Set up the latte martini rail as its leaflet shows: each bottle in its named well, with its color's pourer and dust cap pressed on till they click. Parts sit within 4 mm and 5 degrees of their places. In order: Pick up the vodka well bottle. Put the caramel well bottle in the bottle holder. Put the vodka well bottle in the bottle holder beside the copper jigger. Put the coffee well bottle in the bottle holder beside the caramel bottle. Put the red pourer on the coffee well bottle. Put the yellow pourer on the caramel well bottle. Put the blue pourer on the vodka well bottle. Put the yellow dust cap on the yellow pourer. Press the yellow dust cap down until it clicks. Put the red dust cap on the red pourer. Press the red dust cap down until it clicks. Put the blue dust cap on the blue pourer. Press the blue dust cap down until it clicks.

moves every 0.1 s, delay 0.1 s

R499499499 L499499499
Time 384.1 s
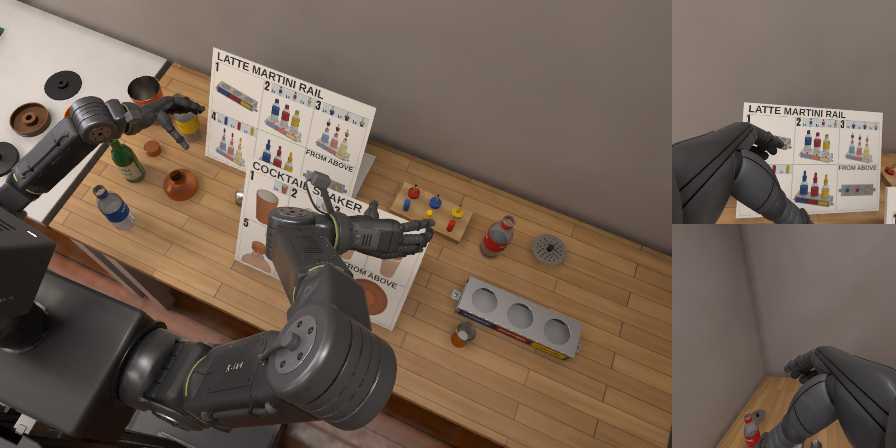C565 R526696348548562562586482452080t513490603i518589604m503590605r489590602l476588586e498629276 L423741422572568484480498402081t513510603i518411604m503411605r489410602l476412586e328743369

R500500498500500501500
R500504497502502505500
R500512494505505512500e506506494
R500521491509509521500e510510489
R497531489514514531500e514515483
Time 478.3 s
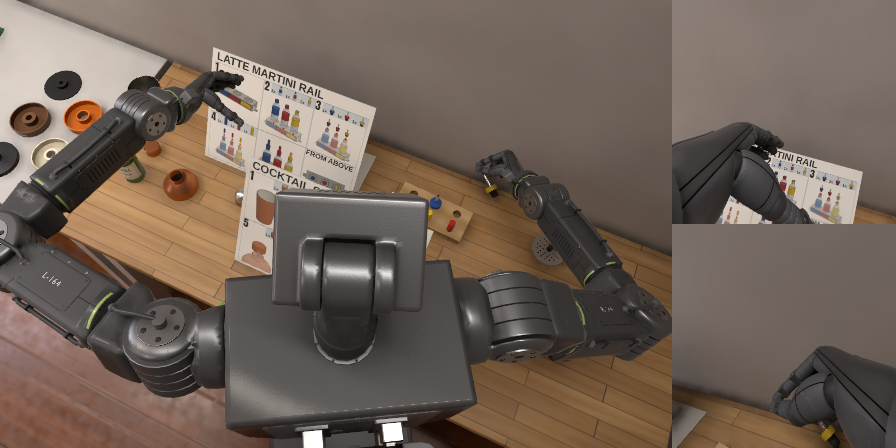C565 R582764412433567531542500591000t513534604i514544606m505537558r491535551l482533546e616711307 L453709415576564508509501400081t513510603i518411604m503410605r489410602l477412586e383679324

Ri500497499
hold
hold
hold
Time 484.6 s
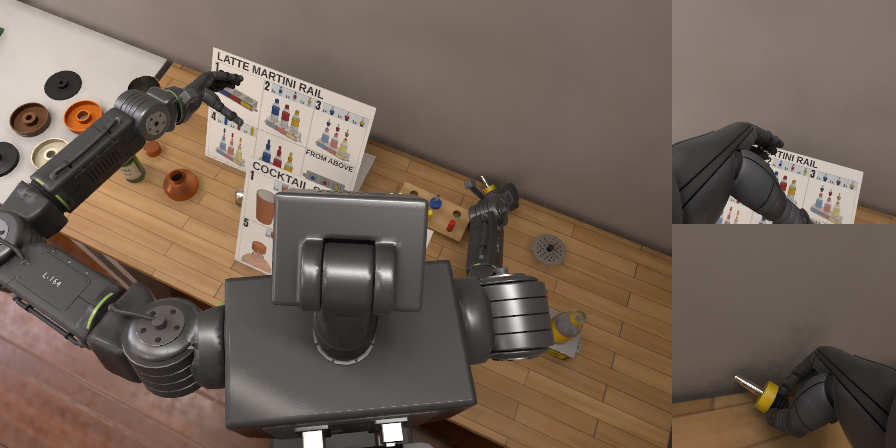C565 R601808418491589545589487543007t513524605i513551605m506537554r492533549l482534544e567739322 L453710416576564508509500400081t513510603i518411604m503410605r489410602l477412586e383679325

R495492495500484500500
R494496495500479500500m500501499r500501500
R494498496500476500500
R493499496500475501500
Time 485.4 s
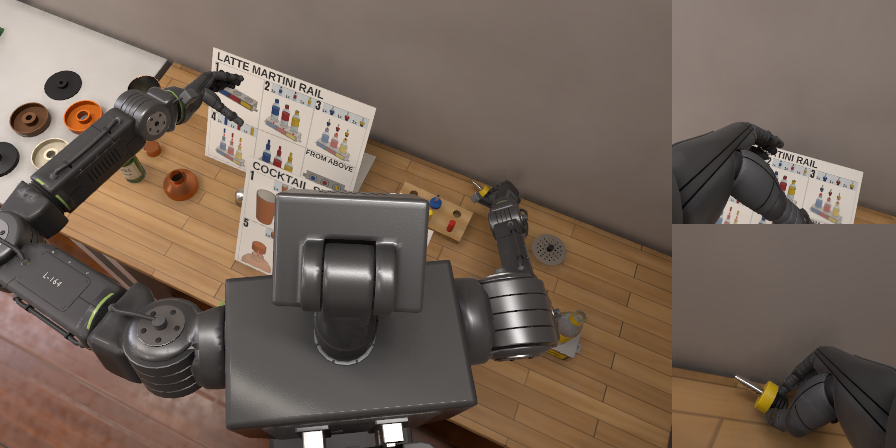C565 R597805415475589538566487574008t513524605i513551605m506538552r492535547l482535543e587735315 L453710416577564508509500400081t513510603i518411604m503410605r489410602l477412586e383679325

R498503495500484501500
R500506496500490500500
R501507497
R501506498
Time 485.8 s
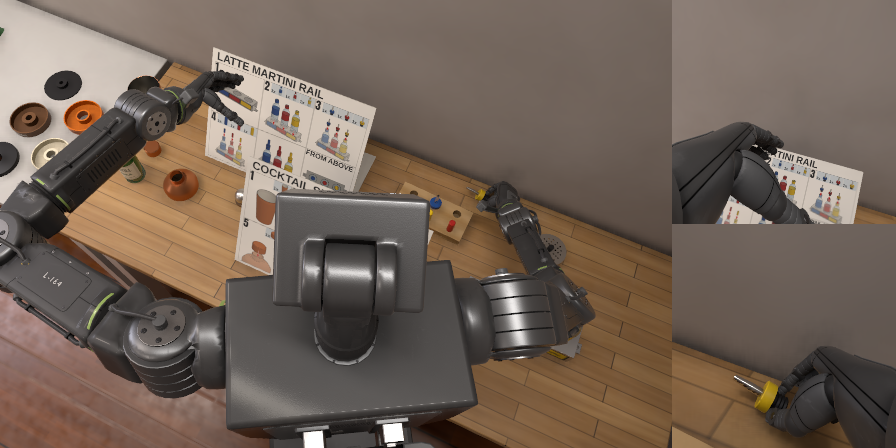C565 R596806414467589532550487586008t513524605i514551606m506538552r491536547l482535543e596728319 L453710416576564508510500400081t513510603i518411604m503410605r489410602l477412586e383679325

Rt501509498i500492498
Rt500503499i500497499
Rt500499500i500501500
Rt500498500
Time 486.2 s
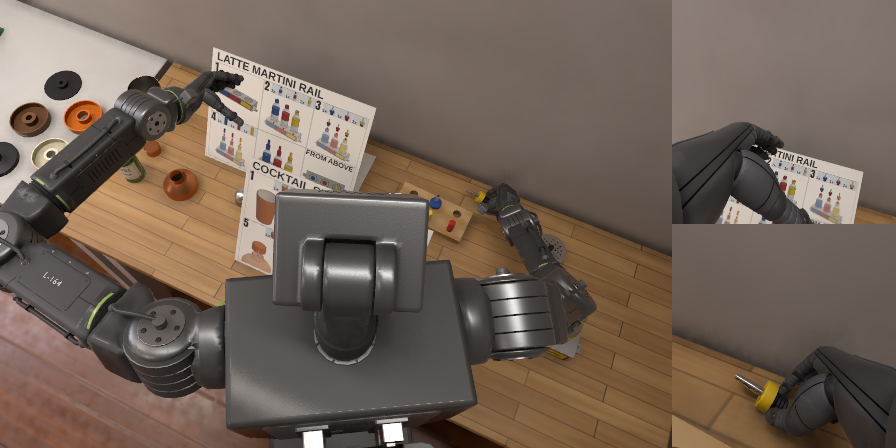C565 R596808414467589532549487586008t513524605i513552606m506538552r491536547l482535543e596727320 L453710416576564508509500400081t513510603i518411604m503410605r489410602l477412586e383679325

Rt500498500i500502500
Rt500498500i500502500
Rt500495500i500507500m500500501r500499501l500500501
Rt500494500i500508500m500499505r501498503l501498502
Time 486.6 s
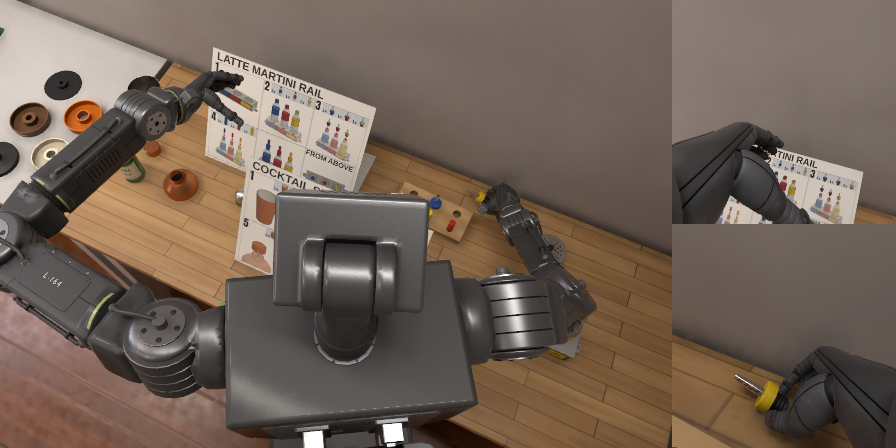C565 R596808414467589532549487586011t512522605i513554606m506538552r491536547l482535543e596727320 L453710416576564508509500400081t513510603i518411604m503410605r489410602l477412586e383679325

Rt500496500r500499505l500498504
Rm500500505l500499503
Rm499500505r500500502l500500502
Rr500500502l501500501
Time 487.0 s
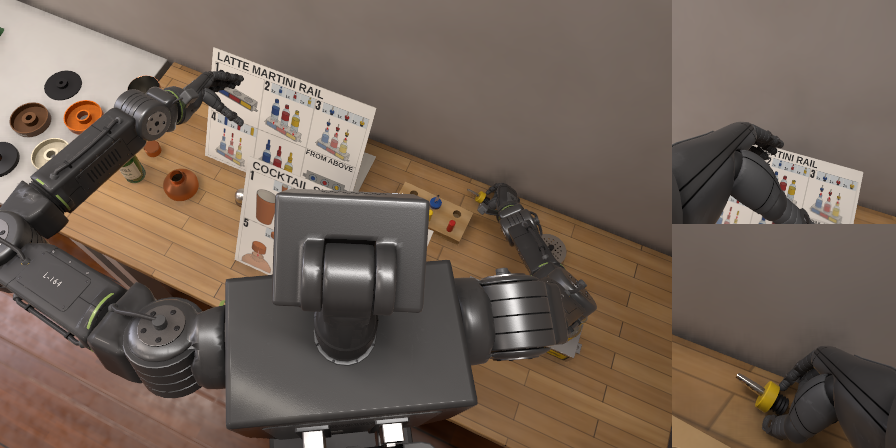C565 R596808414467589532549487586020t512517605i513561606m506537557r491534551l482533546e596727320 L453710416576564508509500400081t513510603i518411604m503410605r489410602l477412586e383679325

Rm500499504l501500501
Rm500500501r500500502l500500501
Rm500500501r500500502l500500501
Rl500500501
Rr500500502l500500501
Rl500500501
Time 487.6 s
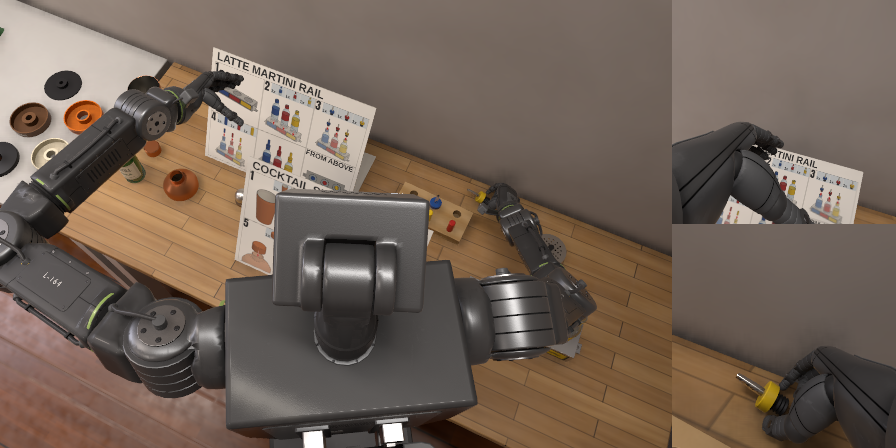C565 R596808414467589532549487586020t512517605i513562606m505537562r492534555l482533549e596727320 L453710416576564508509500400081t513510603i518411604m503410605r489410602l477412586e383679325

Rl500500501
R500498499l501500501
R502491497
R504483495t500498500i499502500
R504473493498500499500t500496500i499504500
R502466492497500496500e522489479
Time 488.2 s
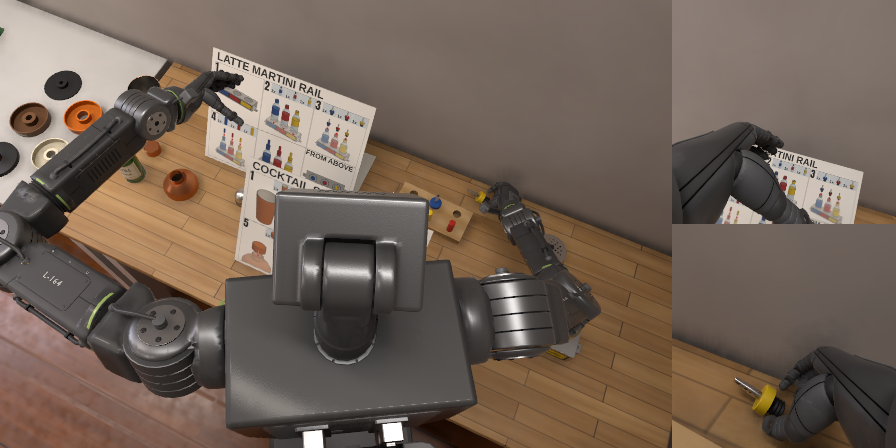C565 R597806413467589532549487586021t512516605i513563606m505537562r492534556l482533550e598727319 L453710416576564508509500400081t513510603i518411604m503410605r489410602l477412586e383679325

R492465495493499491500e516492483
R485469498490499486500e507496492
R485476501488499483500
R490482502487500481500
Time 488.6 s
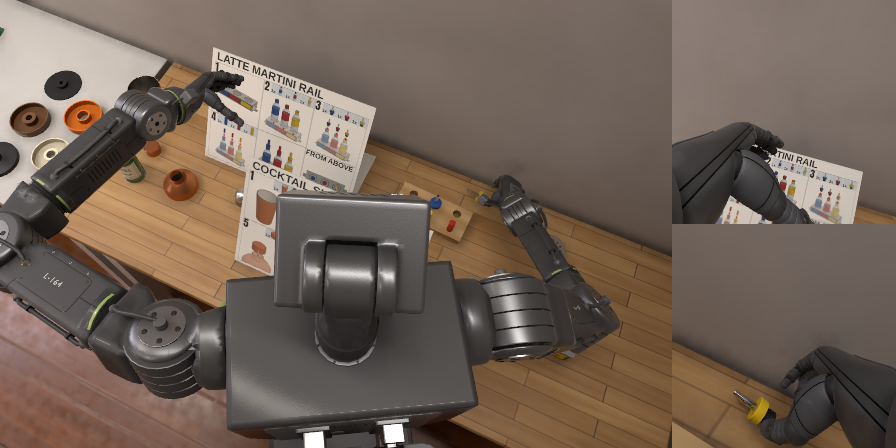C565 R595796412476594525547489588025t512513605i512566606m505537562r492534556l482533550e603725313 L453710416576564508509501400081t513510603i518411604m503410605r489410602l477412586e383679325

R496487502486500480500
R500489502486500480500
R502491502486499480500
R502491502486499480500
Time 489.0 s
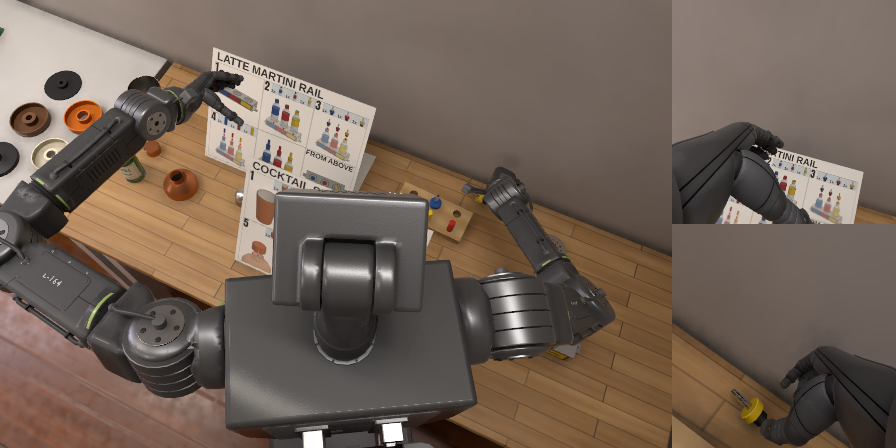C565 R594792412497599511545492589026t512513605i512566606m505537562r492534556l482533550e602724316 L453710416576564508509500400081t513510603i518411604m503410605r489410602l477412586e383679325

R502492502487499482500
R501492501489500484500
hold
R501497499496500494500
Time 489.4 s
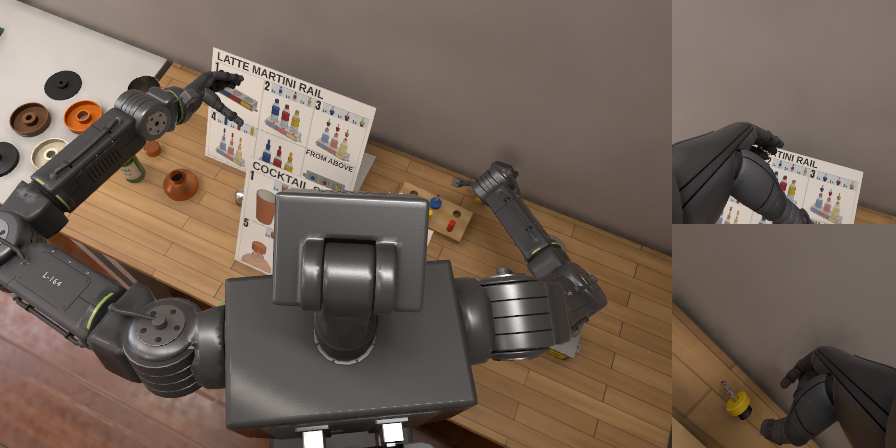C565 R595790412516599498543495590026t512513605i512566606m505537562r492534556l482533550e600724322 L453710416576564508509500400081t513510603i518411604m503410605r489410602l477412586e383679325

hold
R501499499
hold
hold
R498506500
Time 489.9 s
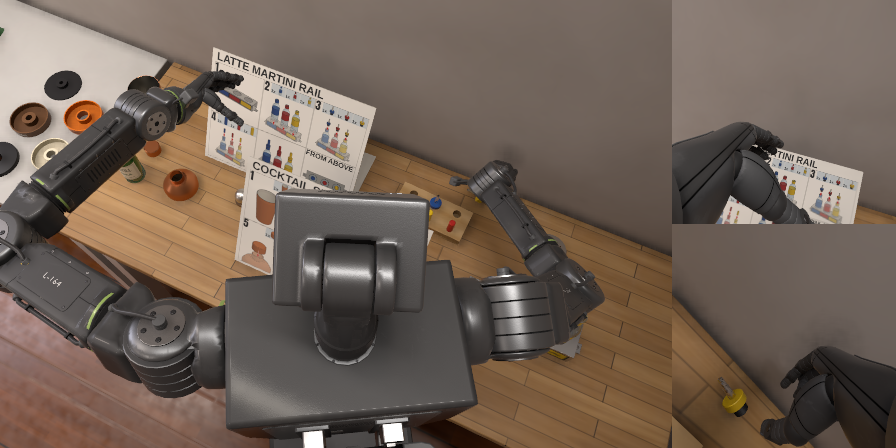C565 R596789412519598496543496590026t512513605i512566606m505537562r492534556l482533550e599724323 L453710416576564508509501400081t513510603i518411604m503410605r489410602l477412586e383679324

R496514501
R493523503501500501500
R492528503
R492527503
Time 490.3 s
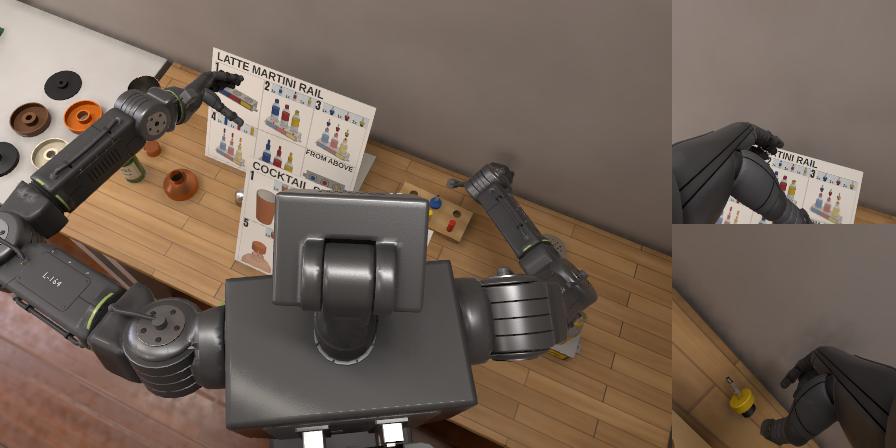C565 R595794413519598496543496590026t512513605i512566606m505537562r492534556l482533550e597725324 L453710416576564508510500400081t513510603i518411604m503410605r489410602l477412586e383679325

R494524502
R494520502
R495518502
R495517502
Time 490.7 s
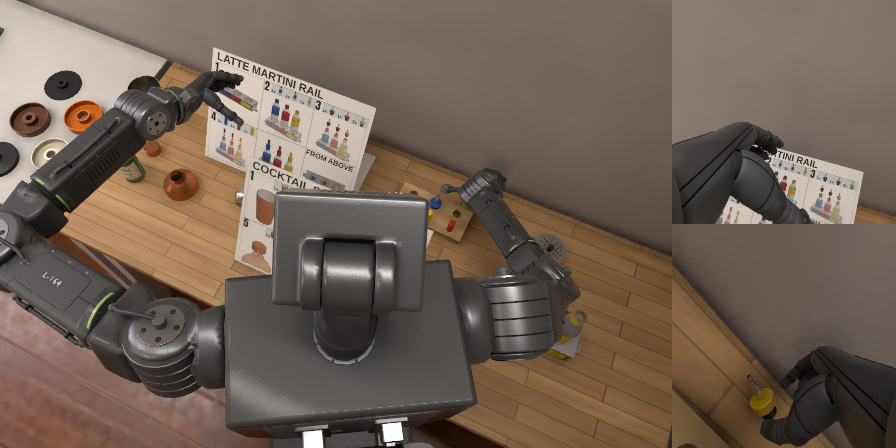C565 R592802414518598496543496590026t512513605i512566606m505537562r492534556l482533550e591728327 L453710416576564508509500400081t513510603i518411604m503410605r489410602l477412586e383679325

R496515501
R497511500
hold
hold
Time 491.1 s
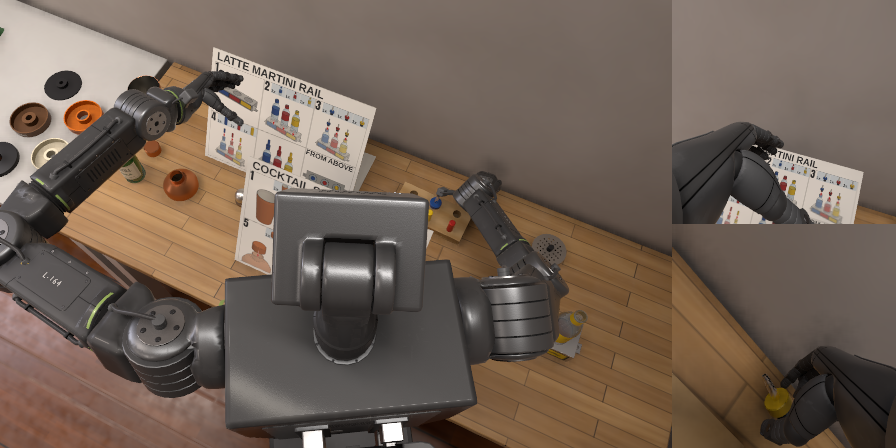C565 R591806415518598496543495590026t512513605i512566606m505537562r492534556l482533550e587729329 L453710416576564508510500400081t513510603i518411604m503410605r489410602l477412586e383679324

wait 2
Rt500506500i500494500
hold
Rt500506500i500493500
Rt500505500i500492500
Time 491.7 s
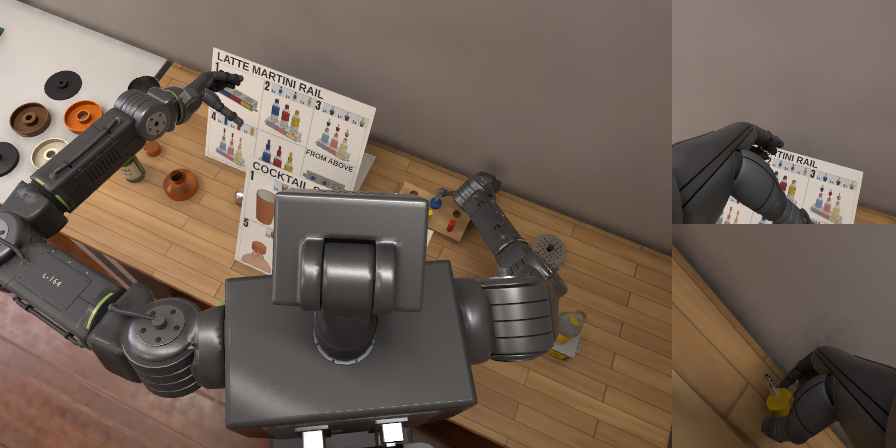C565 R591807415519598496543495590020t512517605i512562606m505537562r492534556l482533550e586729329 L453710416576564508509500400081t513510603i518411604m503410605r489410602l477412586e383679324

Rt500504500i500493500
Rt500502500i500495499
Rt500507498i501492497m500500499r500500499l500500499
Rt501511497i502488496m500500497r500500497l500500498
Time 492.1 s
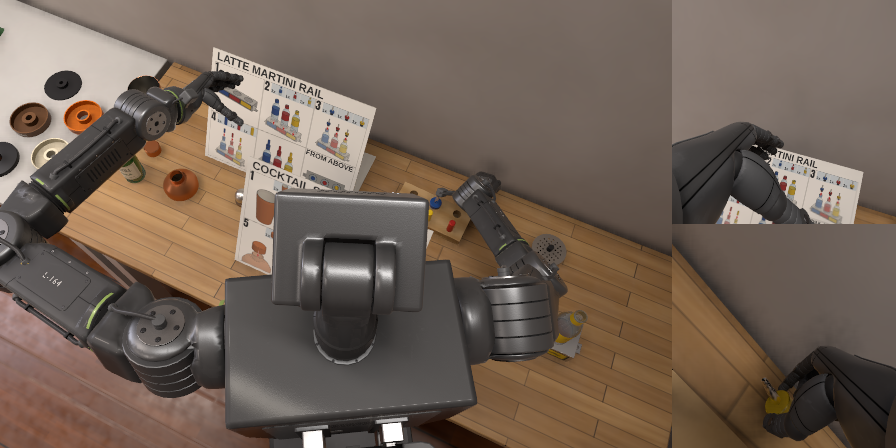C565 R591807415519598496543495590016t512519605i512558606m505537562r492534556l482533550e586729329 L453710416576564508509500400081t513510603i518411604m503410605r489410602l477412586e383679324

Rt501512497i502489497
Rt501513497m500500497l501500498
Rt501512498m500500497r500500498l501501498
Rr500500498
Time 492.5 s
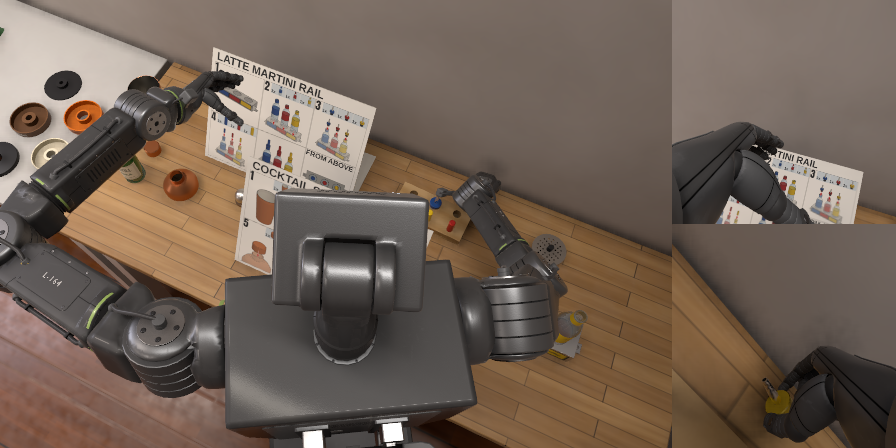C565 R591807415519598496543495590015t512519604i513557605m505537559r492534553l482533547e586729329 L453710416576564508509500400081t513510603i518411604m503410605r489410602l477412586e383679324

hold
Ri501489497m500500498r500500498l500500498
hold
R500495499
R500487499m500500498r500500498l500501498
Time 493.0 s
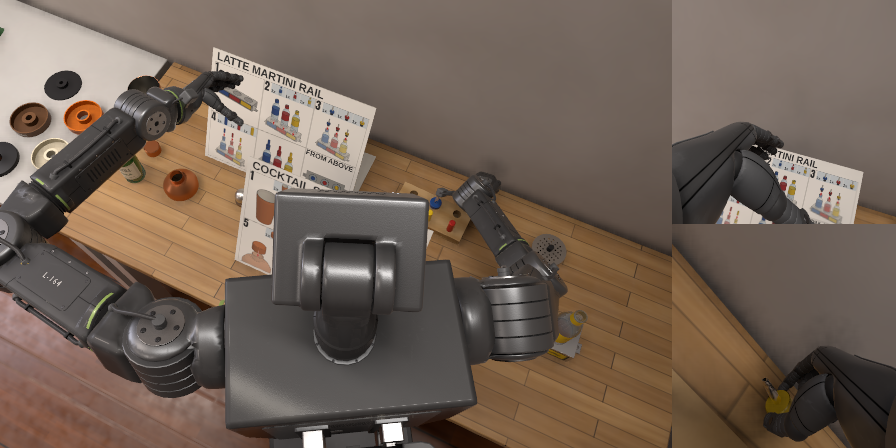C565 R591807415519598496543495590015t513519605i513557605m505537556r492534550l482534545e586729329 L453710416576564508509500400081t513510603i518411604m503410605r489410602l477412586e383679324

R501477499
R500468499501500501500e519492494
R500463496501500504500m500501498r500501499
R500460491503500508500
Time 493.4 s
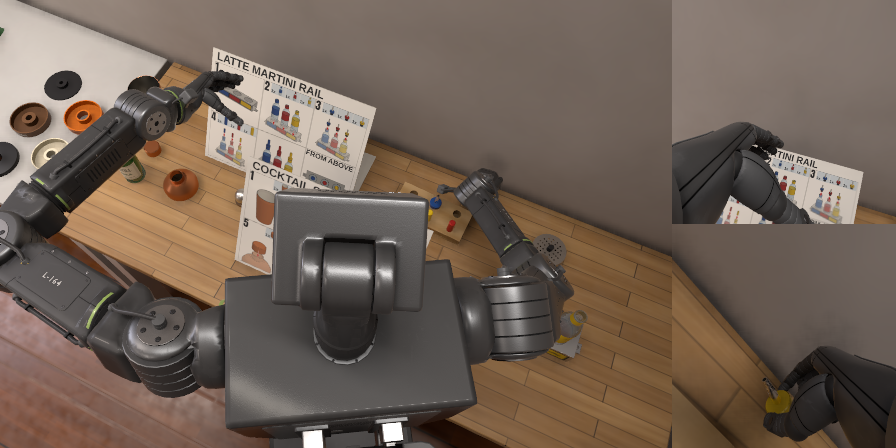C565 R591801415519598497543495590015t513519605i512557605m505537554r492534549l482535543e590728327 L453710416577564508509500400081t513510603i518411604m503410605r489410602l477412586e383679324

R499462485505500513500
R499464481507500517500
R498468478508500521500r499501499
R498470477508500522500
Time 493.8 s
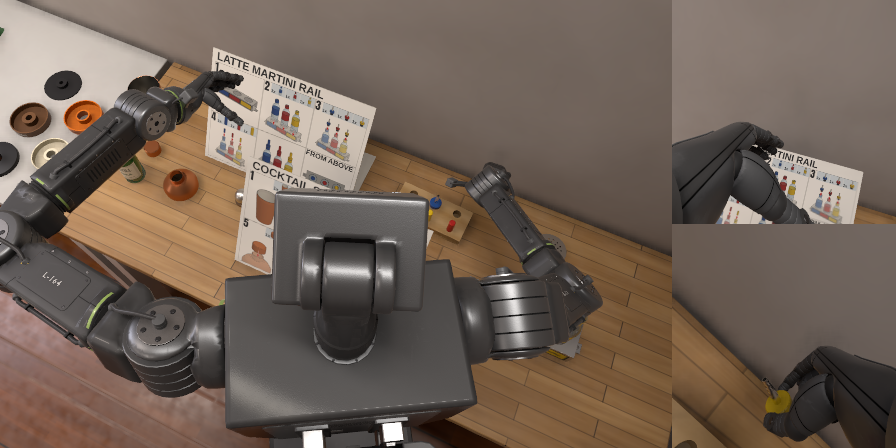C565 R591790412508600501544496590015t513519605i512557605m505538552r492535548l482535543e600725321 L453710416577564508509500400081t513510603i518411604m503410605r489410602l477412586e383679324

R498471476509500523500
R498471476509500523500
R498471476509500523500
R498471476509500523500
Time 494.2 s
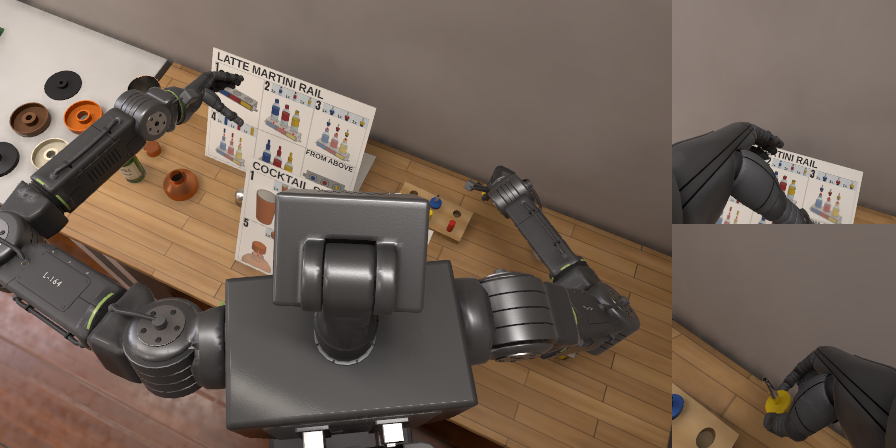C565 R589781405484598510544498590015t513519605i512557605m505538552r491536547l482535543e610719310 L453710416577564508509500400081t513510603i518411604m503410605r489410602l477412586e383679325

R498472476509500523500
R497472476509500524500
R497473476509499524500e523466476
R497473476509500524500e521464478
